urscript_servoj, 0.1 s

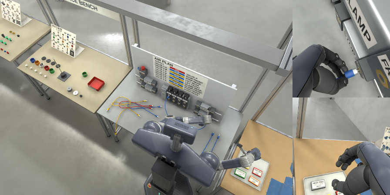R joints 29 23 26 120 17 -96 -7, 407 -454 1101, 32 8 -94, 77 -60 21, 27, tips 15 26 125, 23 68 125, 6 68 125, -10 40 66, -21 39 60. L joints -10 53 -59 55 23 -86 158, 573 -62 914, 39 -46 -80, 0 -87 50, 4, tips 14 -37 124, 24 -59 125, 6 -54 125, -10 -40 61, -21 -40 55. Torso joints 690. Base. Camera -425 -165 2748, 43 33 -84, 54 -84 -6
servoj([0.4982, 0.3963, 0.4570, 2.1028, 0.2919, -1.6773, -0.1202]) # right
rq_move(183) # right
set_thumb([0.015, 0.026, 0.125]) # right
set_index([0.023, 0.068, 0.125]) # right
set_middle([0.006, 0.068, 0.125]) # right
set_ring([-0.010, 0.040, 0.066]) # right
set_little([-0.021, 0.039, 0.060]) # right
servoj([-0.1784, 0.9217, -1.0235, 0.9523, 0.3980, -1.4998, 2.7537]) # left
rq_move(243) # left
set_thumb([0.014, -0.037, 0.124]) # left
set_index([0.024, -0.059, 0.125]) # left
set_middle([0.006, -0.054, 0.125]) # left
set_ring([-0.010, -0.040, 0.061]) # left
set_little([-0.021, -0.040, 0.055]) # left
set_torso([0.690])
set_base([0.000, 0.000, 0.0000])

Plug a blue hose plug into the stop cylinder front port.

servoj([0.4965, 0.3972, 0.4552, 2.0993, 0.2888, -1.6746, -0.1190]) # right
set_thumb([0.015, 0.025, 0.125]) # right
set_index([0.024, 0.068, 0.126]) # right
set_middle([0.007, 0.068, 0.125]) # right
servoj([-0.1922, 0.9429, -1.0107, 0.9078, 0.4060, -1.4823, 2.7357]) # left
rq_move(255) # left
set_thumb([0.018, -0.063, 0.112]) # left
set_index([0.022, -0.046, 0.120]) # left
set_middle([0.005, -0.042, 0.118]) # left
set_ring([-0.010, -0.040, 0.059]) # left
set_little([-0.021, -0.041, 0.053]) # left
set_base([0.000, 0.000, 0.0001])
